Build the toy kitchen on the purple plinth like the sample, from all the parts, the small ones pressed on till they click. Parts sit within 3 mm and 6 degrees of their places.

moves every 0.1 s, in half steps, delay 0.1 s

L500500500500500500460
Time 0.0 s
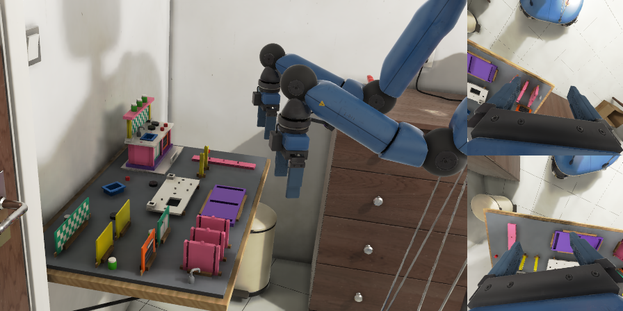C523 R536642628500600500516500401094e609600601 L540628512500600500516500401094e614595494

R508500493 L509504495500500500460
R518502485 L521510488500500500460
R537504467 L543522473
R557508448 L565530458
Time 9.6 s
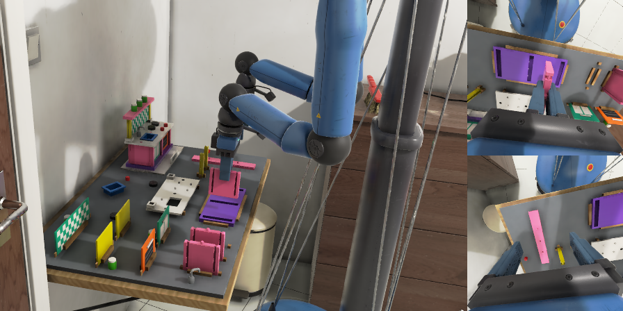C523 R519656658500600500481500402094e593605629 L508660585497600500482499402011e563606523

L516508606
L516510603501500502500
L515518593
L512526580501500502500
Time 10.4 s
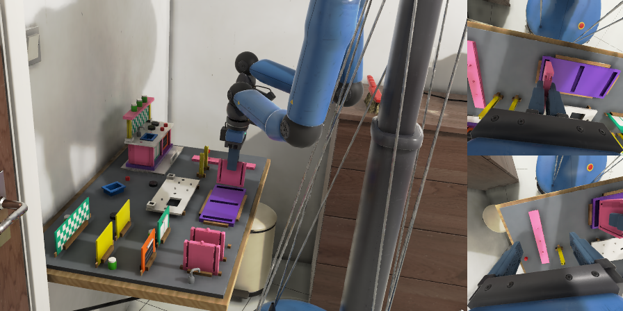C523 R519656658500600500481500402094e594605629 L513669616496600500482499402011e550605544

L500506500
L500504500
hold
hold
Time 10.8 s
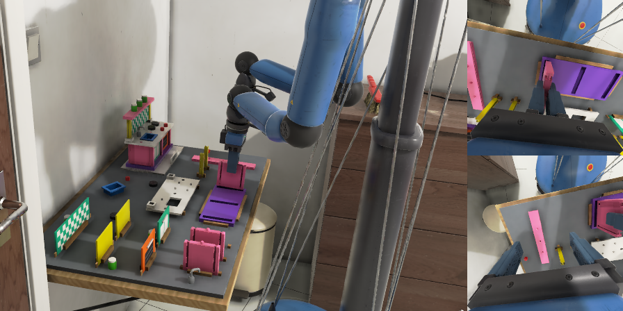C523 R519656658500600500481500402094e593605629 L513670616496600501482500402011e550605544

hold
hold
hold
hold
L500500503
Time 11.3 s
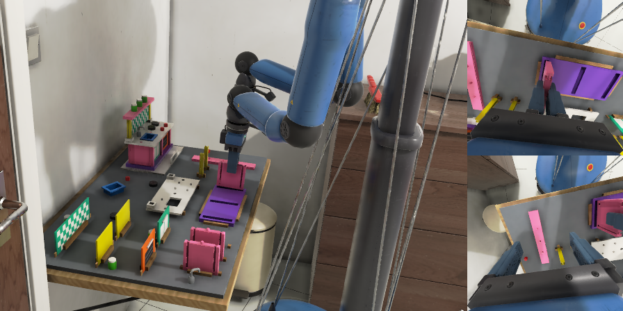C523 R519656658500600500481500402094e593605629 L513670616496600501482500402011e550605544

L500502503
L500504503
L501506502
L503504500
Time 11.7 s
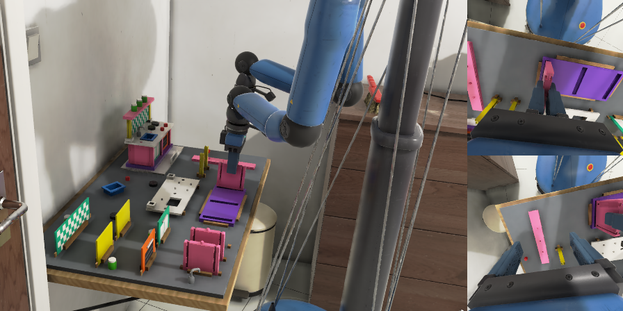C523 R519656658500600500481500402094e593605629 L513671616496600500482500402011e550605544

L504500499502500499500
L502502499502500496500
L497506500499500493500
L497510500
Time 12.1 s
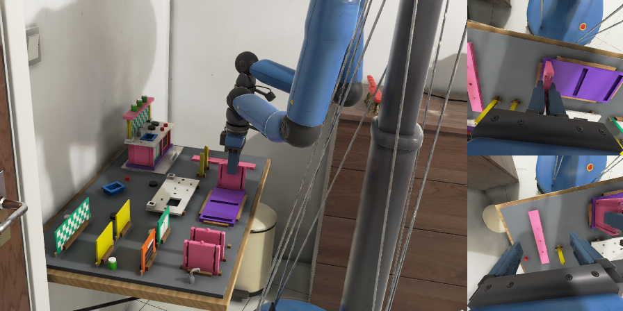C523 R519656658500600500481500402094e593605629 L513672616497600501482501402011e550605544

L497512500499500496500
hold
L500500500
hold
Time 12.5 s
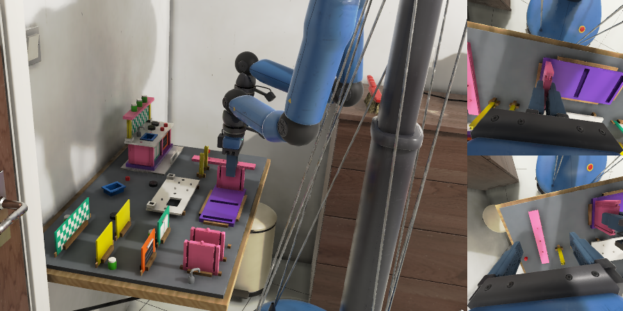C523 R519656658500600500481500402094e593605629 L512674617500600500482500402011e549605546

hold
hold
L500500500500500500510
hold
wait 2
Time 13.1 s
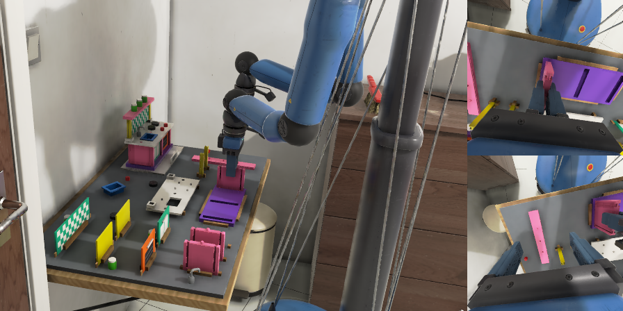C523 R519656658500600500481500402094e593605629 L513674617500600501482500402013e549605546

hold
hold
L500484500
L502464499
L500440494
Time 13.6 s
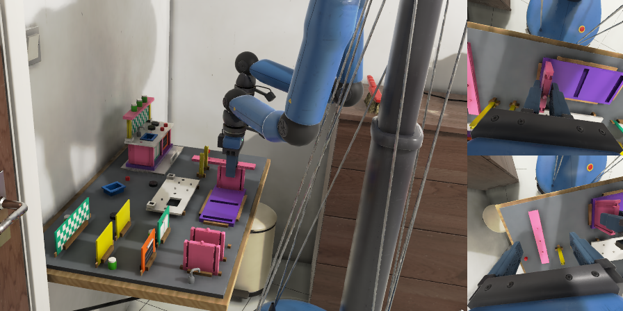C523 R519656658500600500481500402094e593605629 L512673617500600501482501402021e549605545

L498426486500500500505
L494442457
L488470425
L485490404
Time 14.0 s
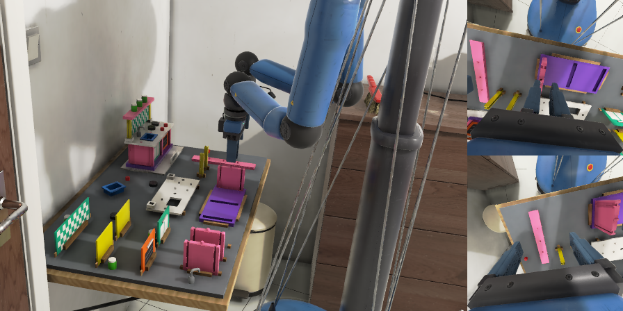C523 R519656658500600500481500402094e593605629 L512659612500600501482501402021e550606541

L484498397
L484500394
L486500396
L484502397
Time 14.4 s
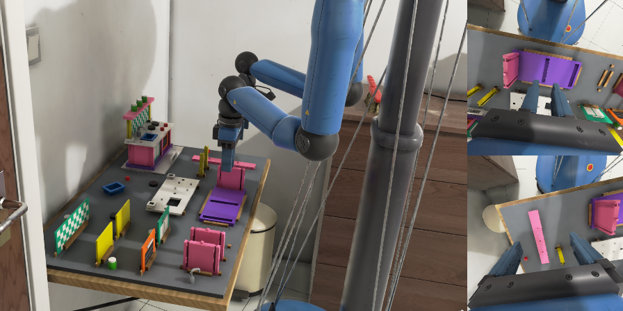C523 R519656658500600500481500402094e593605629 L508658590500600501482501402026e559607528

L483502395
L484502394
L484502394
L483502395497500503500
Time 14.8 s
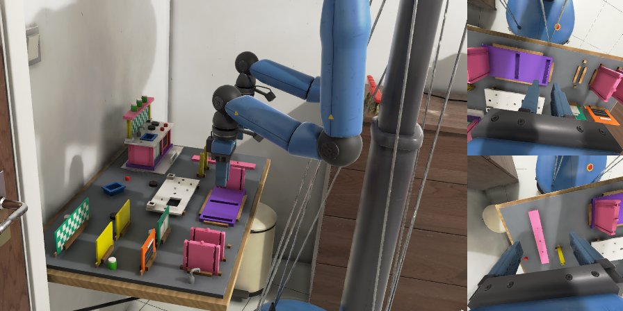C523 R519656658500600500481500402094e593605629 L505658567500600501482501402026e570605520

L483502395
L483502395
L483502395
L484510405
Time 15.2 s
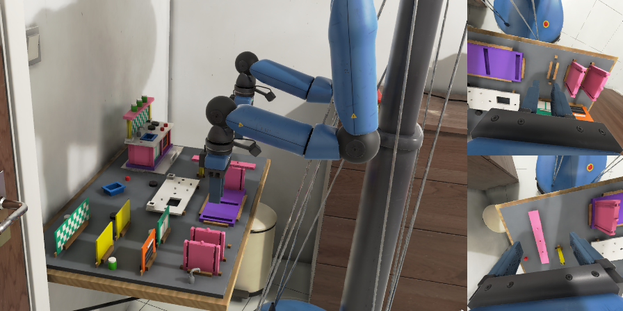C523 R519656658500600500481500402094e593605629 L502658544500600501482501402026e579604524

L486520417
L489526445
L495528476
L496522493
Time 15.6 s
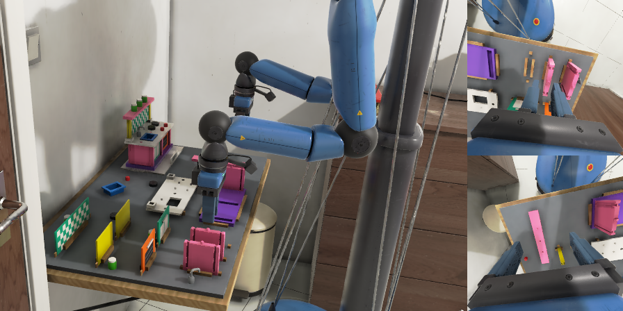C523 R519656658500600500481500402094e593605629 L499662527500600501482501402026e579604531

L499514498
L500508500
hold
hold
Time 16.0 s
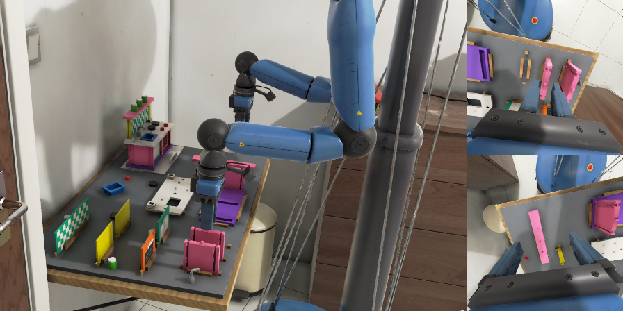C523 R519656658500600500481500402094e593605629 L499665526499600500482500402026e579604531

L500500500
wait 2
L500518500
L500536500
L499540498
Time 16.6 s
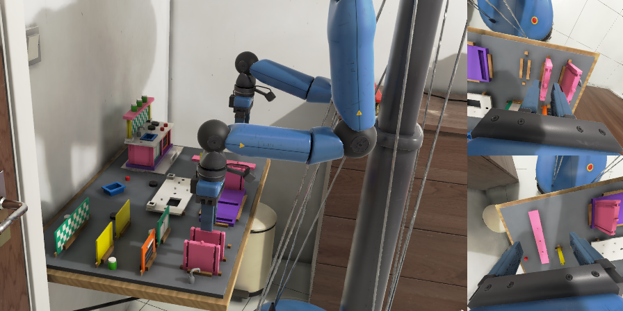C523 R519656658500600500481500402094e593605629 L499667526499600500482500402026e579604531

L499536498
L500522500
L500508500
hold
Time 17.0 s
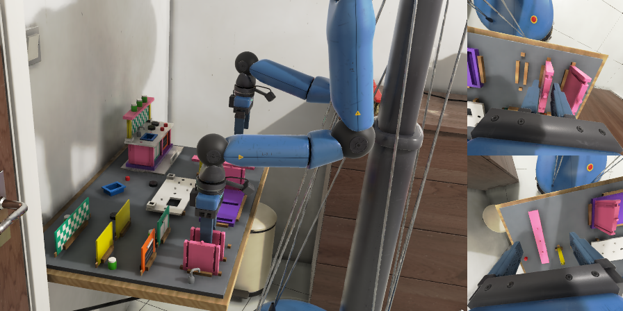C523 R519656658500600500481500402094e593605629 L498675526499600500482500402026e578604531

L500498500500500500474
hold
hold
hold
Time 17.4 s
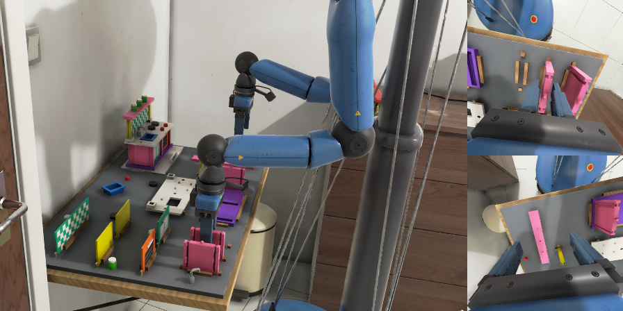C523 R519656658500600500481500402094e593605629 L499675526499600500482500402022e578604531

hold
hold
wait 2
L500484500
L500464500
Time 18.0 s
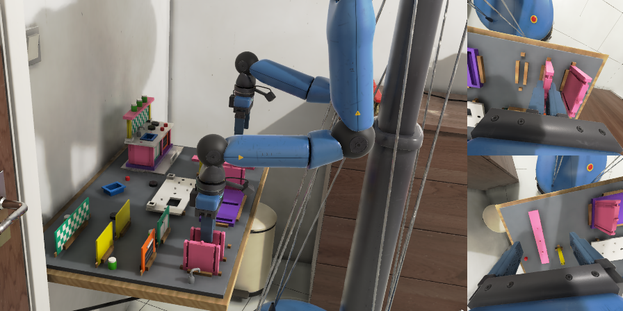C523 R519656658500600500481500402094e593605629 L499674526500600500482500402011e578604531

L500436503
L502420511
L508436536
L511466565500500500500
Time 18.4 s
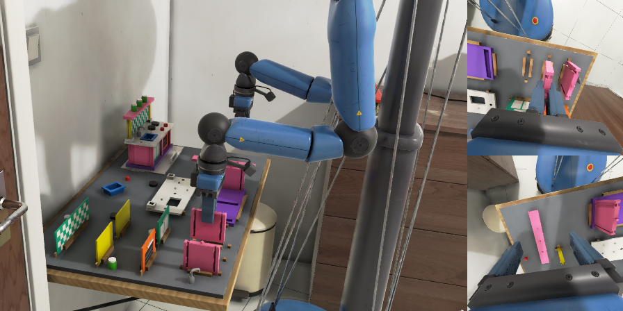C523 R519656658500600500481500402094e593605629 L499660528499600500482500402011e579604531

L514490589
L514504602501500502500
L514510607
L514512607503500503500
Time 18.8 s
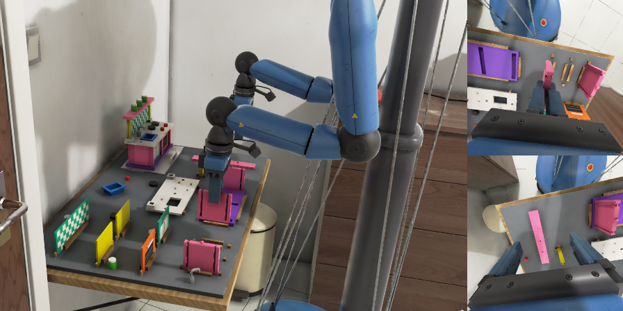C523 R519656658500600500481500402094e593605629 L502659548498600499482499402011e579604523

L514512607
L517510607
L515510609503500500500
L514512607503500503500
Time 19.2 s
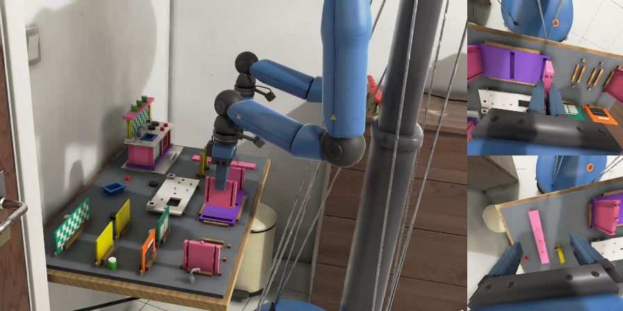C523 R519656658500600500481500402094e593605629 L505661571497600500482499402011e570605520

L513518600
L511524586
L506530553
L503530524
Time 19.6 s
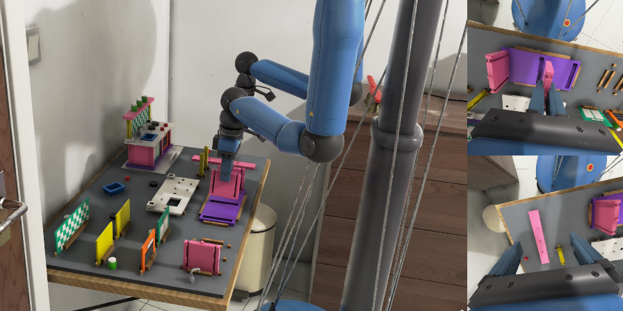C523 R519656658500600500481500402094e593605629 L508665591495600500482499402011e560606526

L501524507
L501514502
L500506500
L500504500
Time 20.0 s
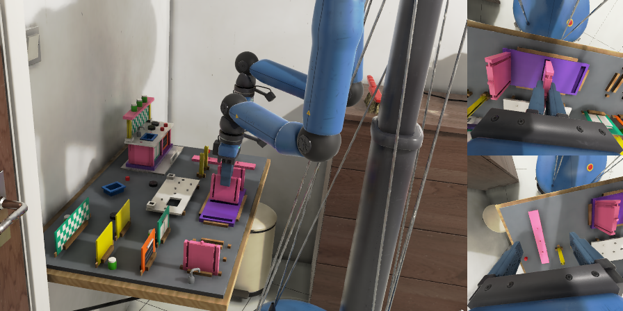C523 R519656658500600500481500402094e593605629 L508670593496600501482500402011e558607528

hold
hold
hold
hold
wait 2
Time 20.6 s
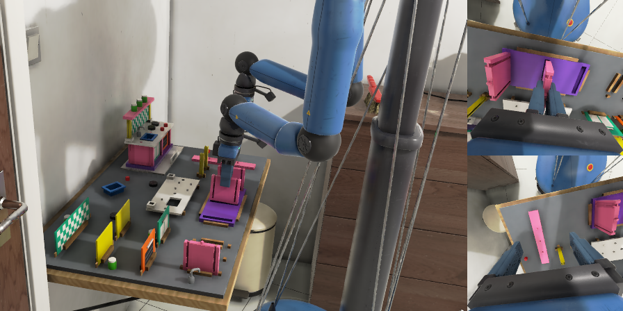C523 R519656658500600500481500402094e593605629 L508670593496600501482500402011e558607528

L501500502
L501502504502500499500
L500504503
L500506500
L503504500
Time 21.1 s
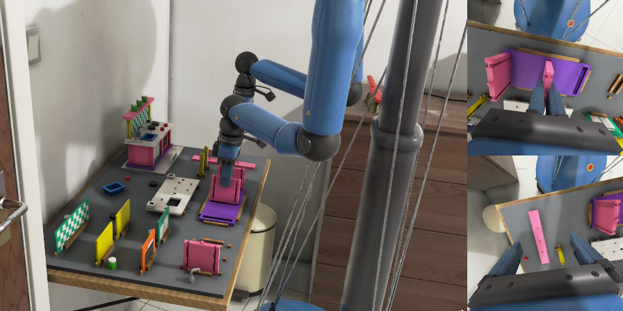C523 R519656658500600500481500402094e593605629 L508671593496600501482501402011e558607528

L504500499
L502502499500500497500
L498506501499500493500
L497510500
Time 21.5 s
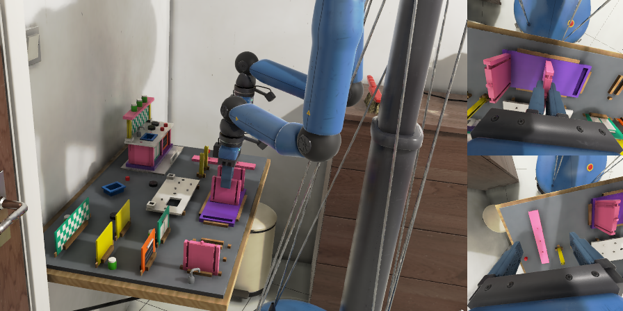C523 R519656658500600500481500402094e593605629 L509672593497600501482501402011e558607528

L499512498499500496500
hold
hold
hold
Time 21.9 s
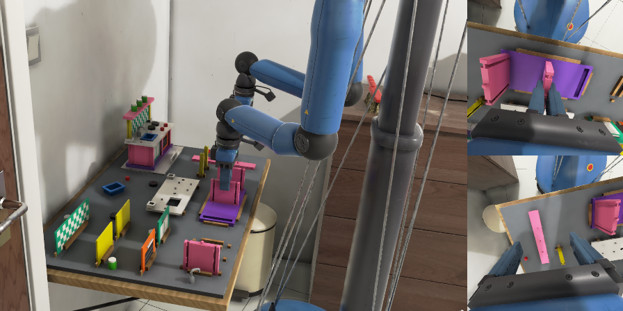C523 R519656658500600500481500402094e593605629 L508674593500600501482501402011e557607530

hold
L500502500499500498510
hold
hold
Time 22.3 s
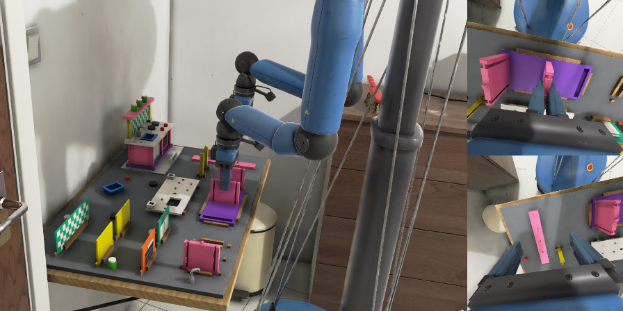C523 R519656658500600500481500402094e593605629 L508674593500600500482500402011e557607530

hold
hold
hold
hold
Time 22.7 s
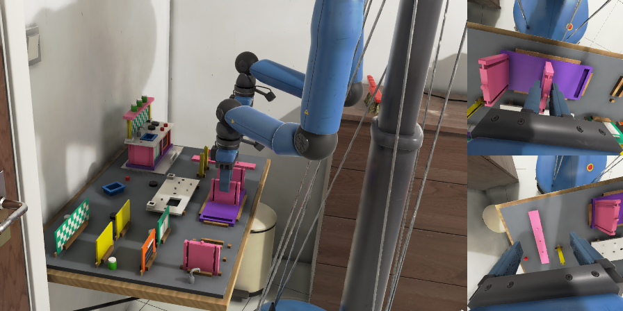C523 R519656658500600500481500402094e594605629 L508674593500600500482500402021e557607530

hold
L500482500
L500462500
L500440494
L498426483500500500505
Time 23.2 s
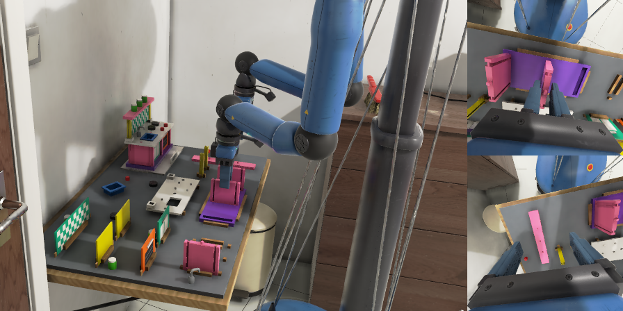C523 R519656658500600500481500402094e593605629 L508670593500600500482500402021e557607530

L493442453
L488470423
L487490403
L484500394
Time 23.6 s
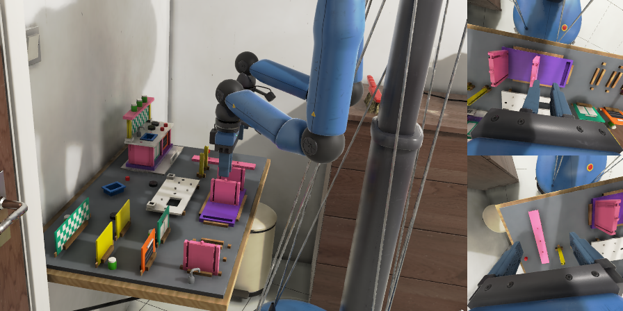C523 R519656658500600500481500402094e593605629 L507658583500600501482501402026e561606525

L485502391
L485502391498500501500
L483502393
L483502393
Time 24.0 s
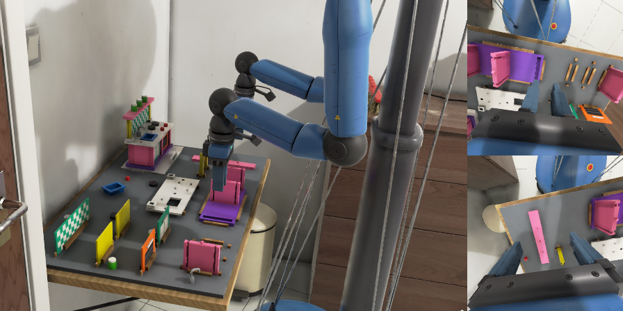C523 R519656658500600500481500402094e593605629 L503658560501600501482501402026e573605521

L485502391
L485500391
L485502391
L485504391
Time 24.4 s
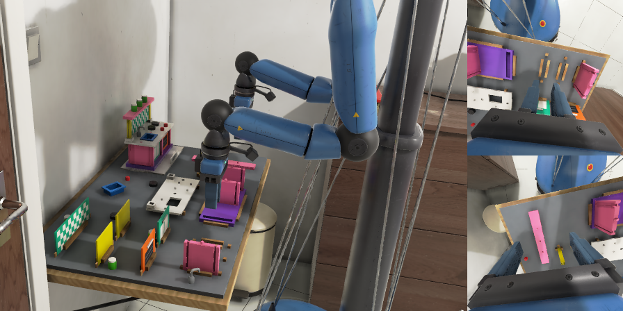C523 R519656658500600500481500402094e593605629 L500658537500600501482501402026e579604527

L486508398
L486516411
L491526441
L496530471
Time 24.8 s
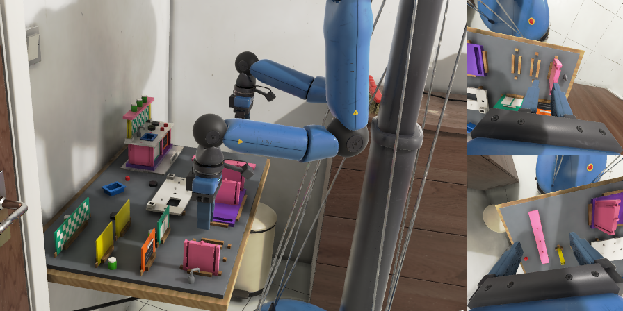C523 R519656658500600500481500402094e594605629 L497660515500600501482501402026e574605534

L498524489
L499514496498500501500
L500508500
hold
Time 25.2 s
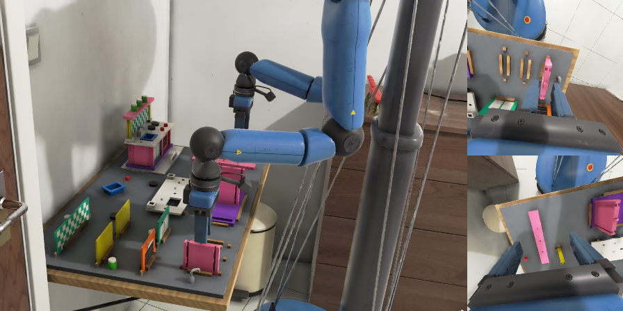C523 R519656658500600500481500402094e593605629 L496665511500600500482500402026e572605534

L500502500
hold
hold
hold
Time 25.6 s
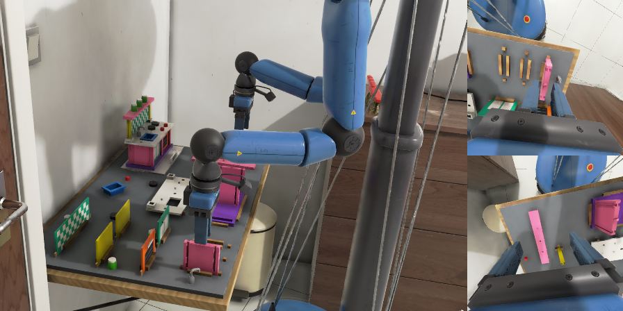C523 R519656658500600500481500402094e593605629 L496666512500600500482500402026e573605534

L500508500
L500518500
L500530500
L500538500498500501500
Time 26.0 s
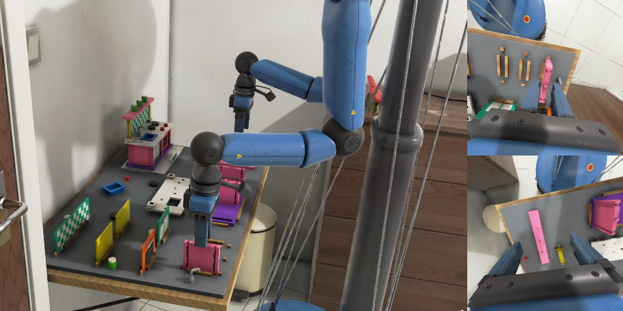C523 R519656658500600500481500402094e593605629 L496669512500600500482500402026e573605534

L500532500
L500522500
L500510500
hold
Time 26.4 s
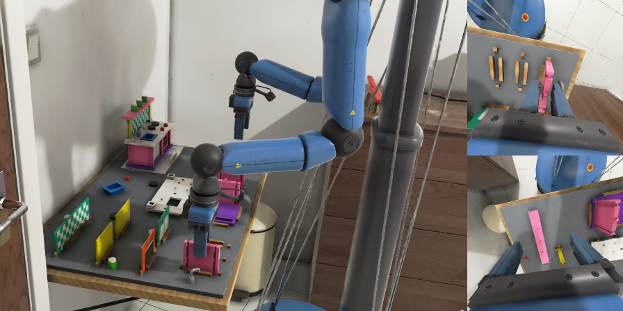C523 R519656658500600500481500402094e593605629 L496675512500600500482499402026e572605534

hold
L500500500500500500474
hold
hold
L500498500
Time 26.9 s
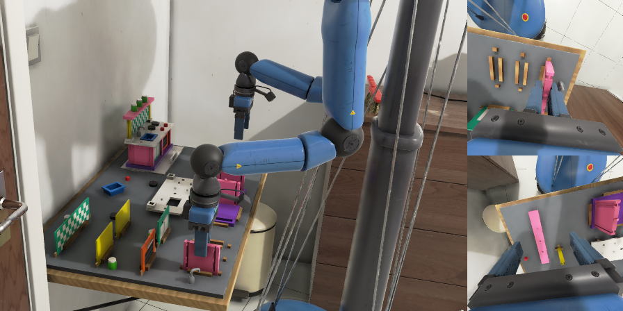C523 R519656658500600500481500402094e593605629 L496675512499600500482499402011e572605534

hold
hold
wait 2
L500482500
L500460500
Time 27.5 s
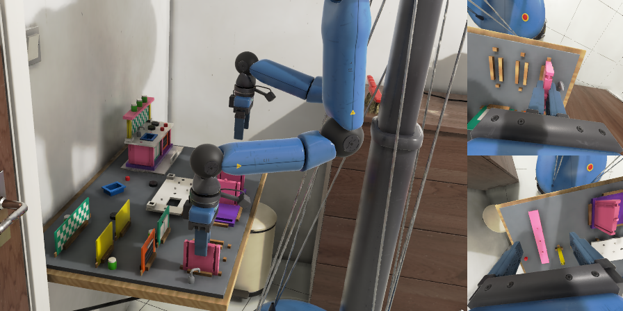C523 R519656658500600500481500402094e593605629 L496675512499600500482499402011e572605534

L500430503
L502412511
L507424539
L511450567501500502500
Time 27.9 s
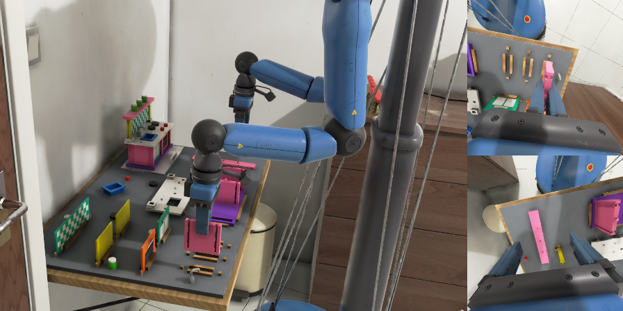C523 R519656658500600500481500402094e593605629 L496659514499600499482499402011e574605534

L514484592
L514510604501500502500
L515520609
L517520610503500503500
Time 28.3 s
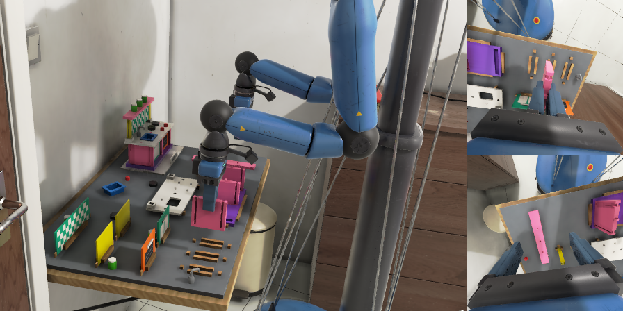C523 R519656658500600500481500402094e593605629 L499657534498600499482499402011e579604529

L514520610
L515522609
L514526604504500502500
L514532594
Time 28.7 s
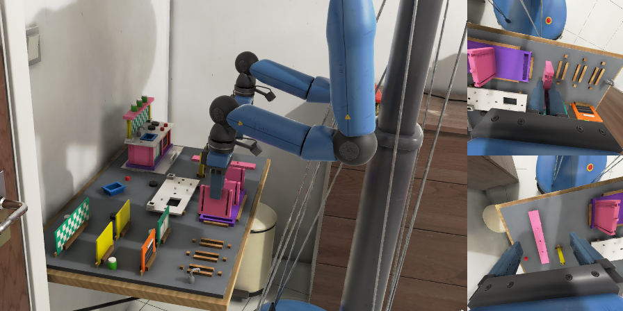C523 R519656658500600500481500402094e593605629 L503661557496600500482499402011e576604520

L508536564
L505536530
L502528511
L500516503
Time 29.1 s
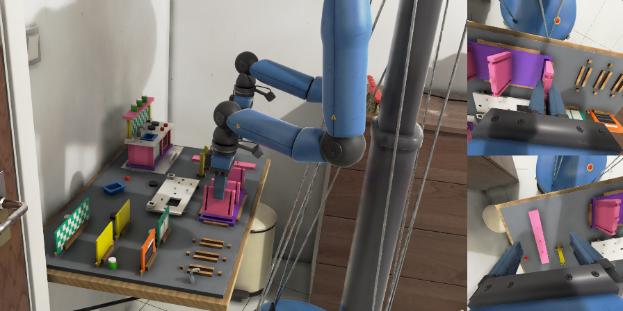C523 R519656658500600500481500402094e593605629 L504669569496600501482500402011e570605520

L500508500
L500504500498500501500
hold
hold
